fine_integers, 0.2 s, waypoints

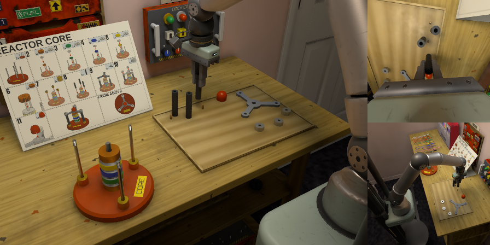R 572 65 968, 1 0 -100, 98 20 1, 17. Base. Camera -211 582 1479, 70 -42 -58, -51 -86 1
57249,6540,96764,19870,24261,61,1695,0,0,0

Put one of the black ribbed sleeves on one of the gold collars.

56515,8614,101229,19869,24278,44,0,2,-20,0
